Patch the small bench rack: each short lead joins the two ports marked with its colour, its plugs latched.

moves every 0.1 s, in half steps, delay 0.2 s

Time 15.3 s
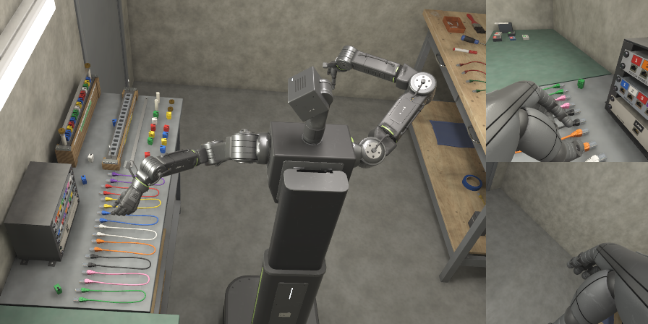C546 R617807678500600500497500600080t513490603i518589604m503590605r489590602l476588586e681762611 L418859534433574502503500600010t512477604i513445605m505463562r492466555l482467550e502850603

L496518500502500498500t500505500i500495500
L490542501t500510500i500490500
L482570501500498498500t500515500i500485500
L476590503500498496500t500514500i500487500
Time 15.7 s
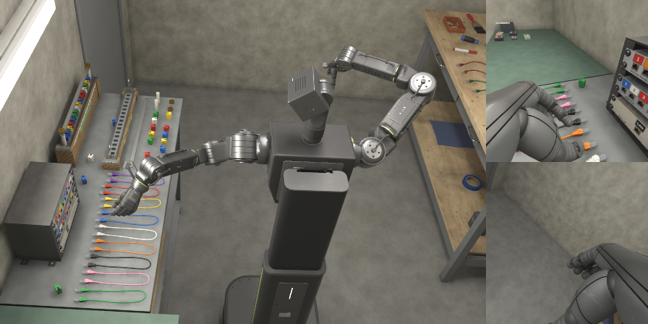C546 R617807678500600500497500600080t513490603i518589604m503590605r489590602l476588586e681762611 L417861534433574501502500600014t512479604i513442605m505463562r492466555l482467550e502850603

L474600503500498496500t500509500
L476600503502498496500
L480588503e499514482
L484570503502498498500e497512484
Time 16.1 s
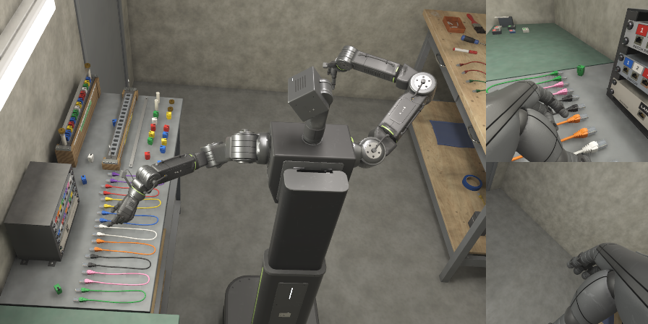C546 R617807678500600500497500600080t513490603i518589604m503590605r489590602l476588586e681762611 L414875534435576500500500600035t512494604i513428605m505464562r492466555l482467550e503851602

L490544501
hold
L500508498
hold
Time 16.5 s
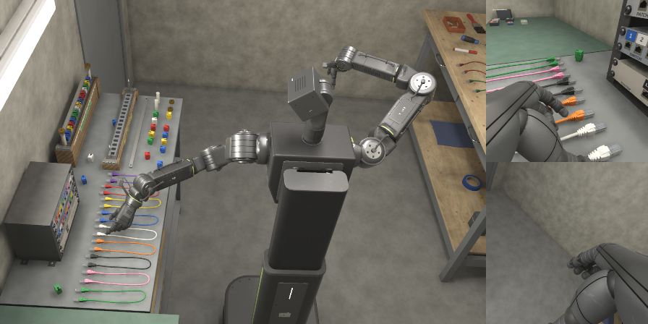C546 R617807678500600500497500600080t513490603i518589604m503590605r489590602l476588586e681762611 L411885535436576500500499600036t512494604i513427605m505464562r492466555l482467550e503853599

hold
hold
L490504499
L478510499
L466514498
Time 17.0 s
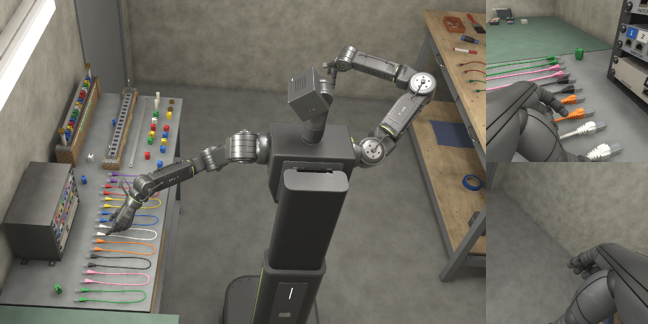C546 R617807678500600500497500600080t513490603i518589604m503590605r489590602l476588586e681762611 L411886535436577500499499600036t512494604i513427605m505464562r492466555l482467550e502854599

L462518498
L464520498
L472522497498502500500
L480520499
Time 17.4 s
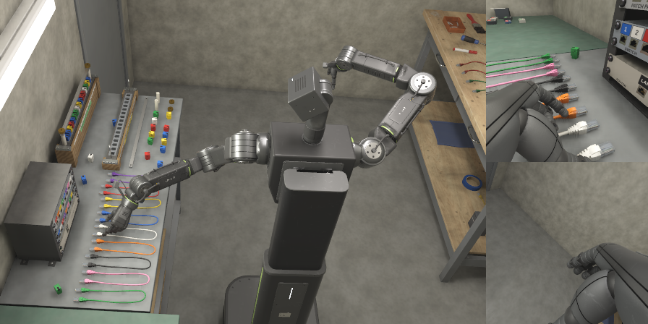C546 R617807678500600500497500600080t513490603i518589604m503590605r489590602l476588586e681762611 L406888535436577500499499600036t512494604i513427605m505464562r492466555l482467550e499853598

L488518499
L494510498500500500500
L498506498
hold
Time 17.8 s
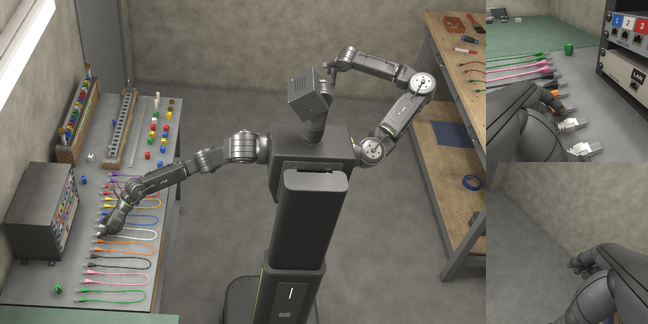C546 R617807678500600500497500600080t513490603i518589604m503590605r489590602l476588586e681762611 L402892535436577500500500600036t512494604i513427605m505464562r492466555l482467550e496853595

Lt500496500i500504500
Lt500494500i500506500
hold
Lt500495500i500505500
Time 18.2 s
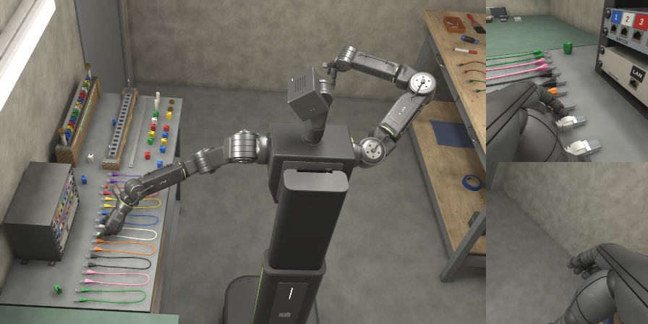C546 R617807678500600500497500600080t513490603i518589604m503590605r489590602l476588586e681762611 L402893535436577500500500600036t512494604i513427605m505464562r492466555l482467550e496853595

Lt500496500i500505500
Li500505500
Lt500496500i500505500
Lt500496500i500505500
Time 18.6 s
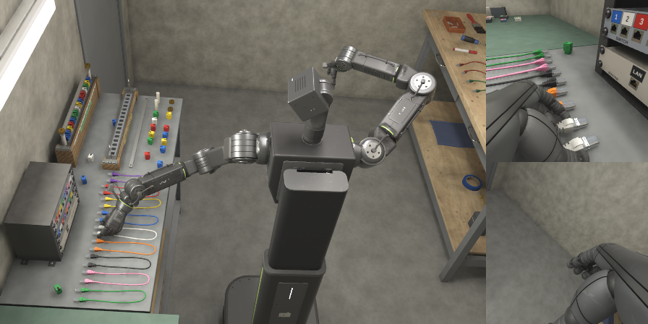C546 R617807678500600500497500600080t513490603i518589604m503590605r489590602l476588586e681762611 L402893535436577500500500600026t512488604i513435605m505464562r492466555l482467550e496853595

Lt500496500i500505500
Lt500496500i500505500
Lt500496500i500505500
Lt500496500i500505500
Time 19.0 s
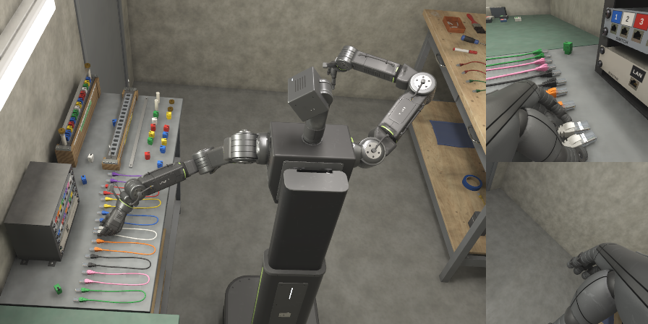C546 R617807678500600500497500600080t513490603i518589604m503590605r489590602l476588586e681762611 L402893535436577500500500600019t513483604i513441605m505464562r492466555l482467550e496853595

Lt500499500i500501500
Lt500494499i501506499
Lt501487497i502513496m500500498r500500498l500500498
Lt502479493i503520492m500500497
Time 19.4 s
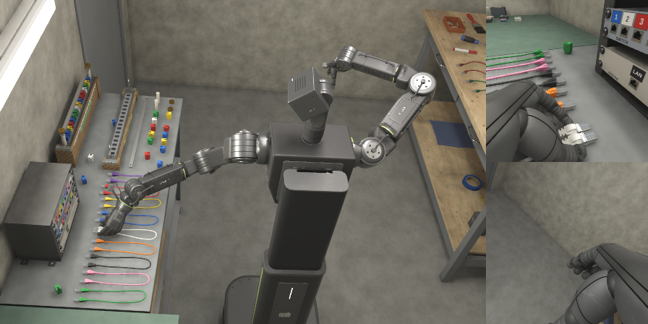C546 R617807678500600500497500600080t513490603i518589604m503590605r489590602l476588586e681762611 L402893535436577500500500600015t513481605i513444606m505464562r492466555l482467550e496853595

Lt502478493i503521492r500500497l501500498
Lt502477493i504521492m500500497l501499498
Li504521492m500500497r500500498
Lr500500498l500500498
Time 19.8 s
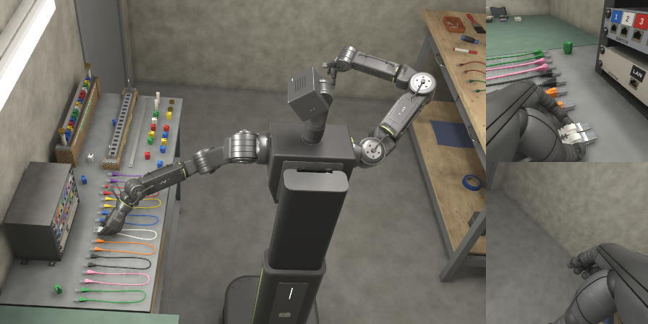C546 R617807678500600500497500600080t513490603i518589604m503590605r489590602l476588586e681762611 L402893535436577500500500600012t513480604i513446605m505463560r492466554l482467548e496853595

Lt503478493i498522491m500500497r500500498l500500498
Lt504478493r500500498
Lm500500498r500500498l500500498
Li504521492m500500498r500499498l500499498
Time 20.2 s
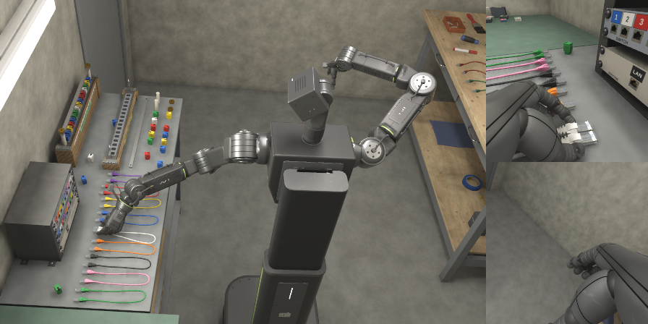C546 R617807678500600500497500600080t513490603i518589604m503590605r489590602l476588586e681762611 L402893535436577500500500600012t512479604i515446605m505463557r492466551l482466546e496853595

Lr500499498
Lm500499498
Lr500499499
hold
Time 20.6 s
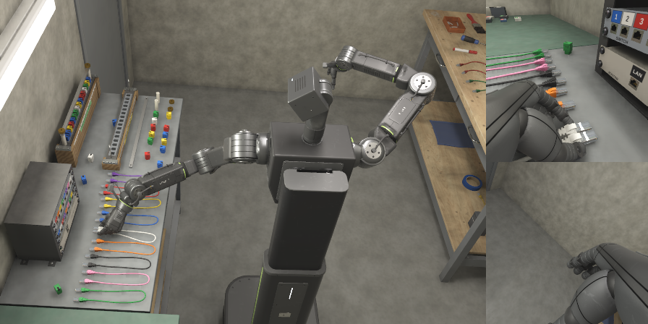C546 R617807678500600500497500600080t513490603i518589604m503590605r489590602l476588586e681762611 L402893535436577500500500600012t513479604i514446605m505463554r492466548l482466543e496853595

hold
Lr500499499
hold
hold
Lt503478493
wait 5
Lt503478493
hold
hold
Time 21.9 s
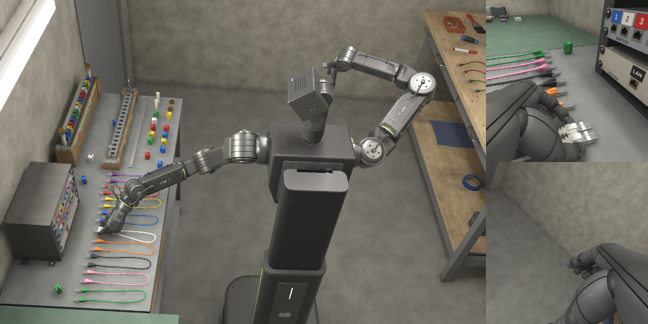C546 R617807678500600500497500600080t513490603i518589604m503590605r489590602l476588586e681762611 L402893535436577500500500600013t513479604i515446605m505462553r492464547l482465543e496853595

Lt503478493
hold
hold
hold
hold
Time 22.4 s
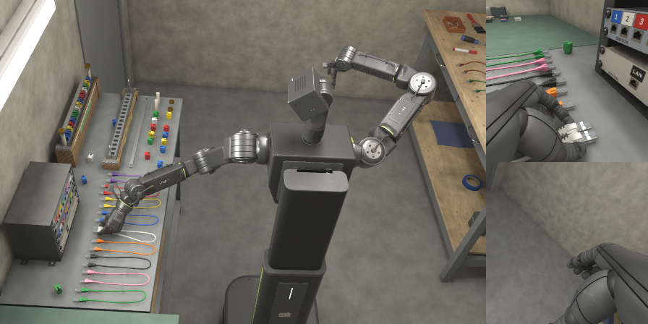C546 R617807678500600500497500600080t513490603i518589604m503590605r489590602l476588586e681762611 L402893535436577500500500600013t514479604i515446605m505462553r492464547l482465543e496853595

Lt503478493
hold
hold
hold
L502496498
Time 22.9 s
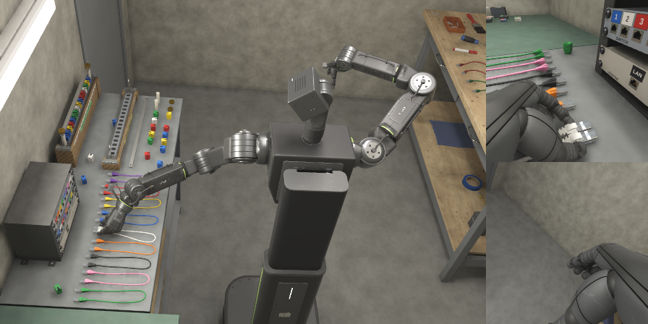C546 R617807678500600500497500600080t513490603i518589604m503590605r489590602l476588586e681762611 L402893535436577500500500600013t514479604i515446605m505462553r492464547l482465543e496853595

L504484498
L506470498
L508450498
L510434499500500502500
L514414499500500504500
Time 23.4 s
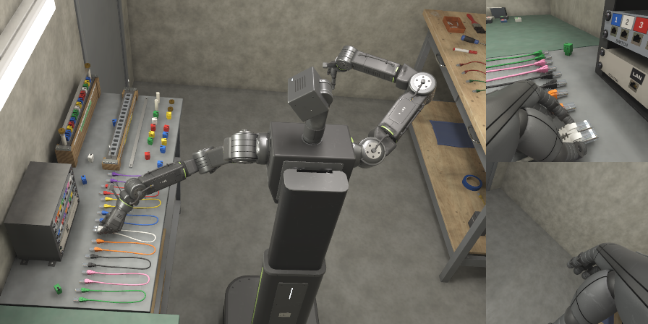C546 R617807678500600500497500600080t513490603i518589604m503590605r489590602l476588586e681762611 L402892535436577500500500600013t514479604i515446605m505462553r492464547l482465543e496853596

L518396499500502504500
L520378503500502506500
L524372509
L529378526e508470540
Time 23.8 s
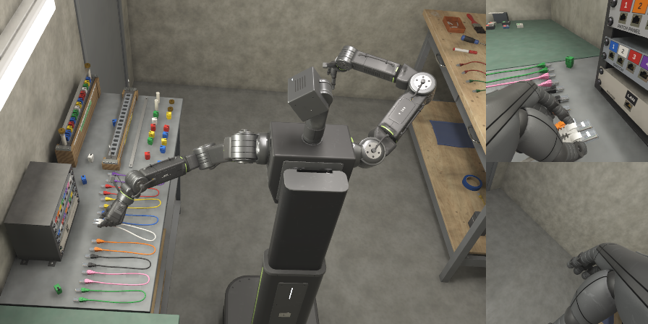C546 R617807678500600500497500600080t513490603i518589604m503590605r489590602l476588586e681762611 L404879535435576500500500600013t514479604i515446605m505462553r492464547l482465543e496850599

L533394548500500502500
L536422580
L538450604500500500500
L539474622500500498500
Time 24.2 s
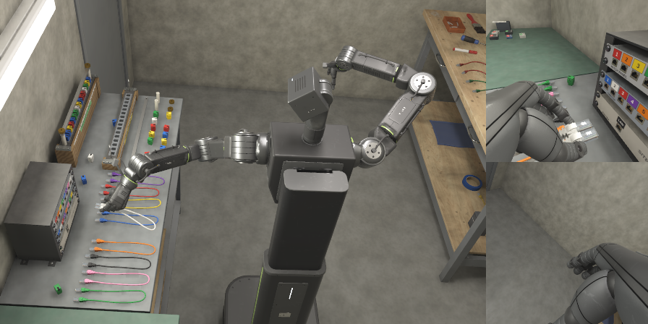C546 R617807678500600500497500600080t513490603i518589604m503590605r489590602l476588586e681762611 L408860539434575501501500600013t514479604i515446605m505462553r492464547l482465543e497846605

L537488630
L537496636500498496500
L537498636
L537498636502498496500
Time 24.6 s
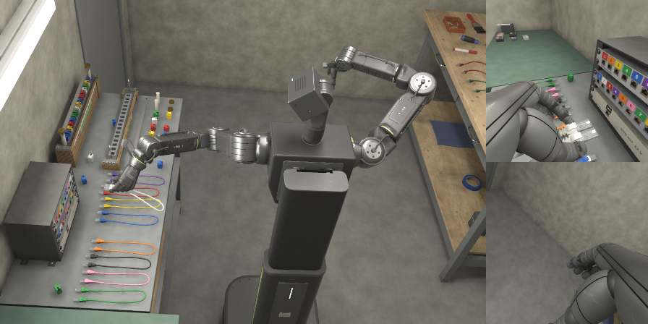C546 R617808678500600500497500600080t513490603i518589604m503590605r489590602l476588586e681762611 L414854556434575500501500600013t514479604i515446605m505462553r492464547l482465543e507840615

L535500634502500496500e567494514
L533506634502500496500e554522493
L531520629500500496500e540548470
L522546611500502496500e521568451
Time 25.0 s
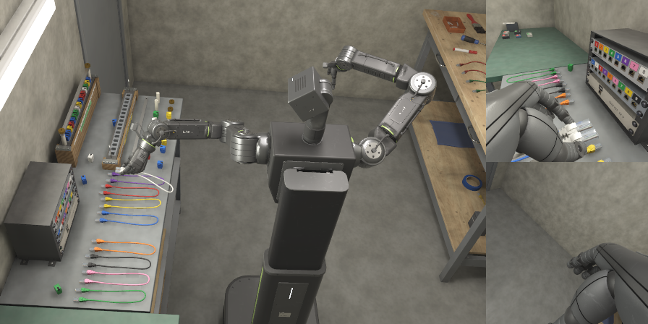C546 R617807678500600500497500600080t513490603i518589604m503590605r489590602l476588586e681762611 L419854576436576500499500600013t514479604i515446605m505462553r492464547l482465543e519836621

L511574590500506498500e505578436
L497604560500508500500e490586420
L486622537500510500500e486572427
L479628517502512500500e489546450
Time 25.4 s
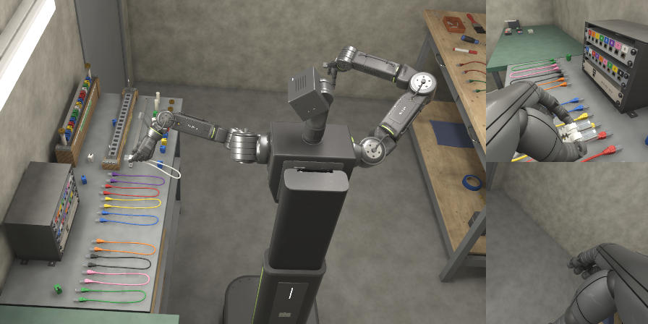C546 R618808678500600500497500600080t513490603i518589604m503590605r489590602l476588586e681762611 L423859597437577500500500600013t514479604i515446605m505462553r492464547l482465543e524845615

L476624509502512500500e492526470
L480608505502510500500
L484588503
L488568501502504500500
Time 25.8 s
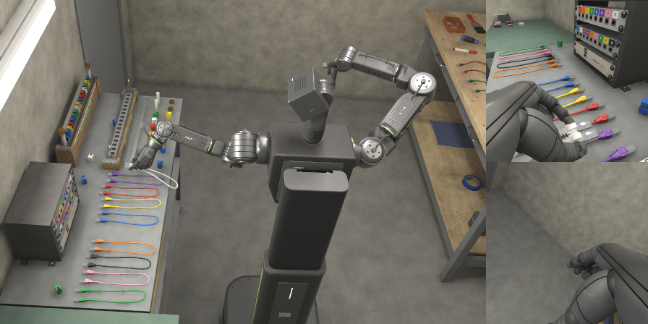C546 R617807678500600500497500600080t513490603i518589604m503590605r489590602l476588586e681762611 L421878603436577503505501600013t514479604i515446605m505462553r492464547l482465543e522854606

L490552499t502483495i501517494
L494532498t501494499i500506499
L498516498500502500500t500501500i500499500
L500506498i501499500
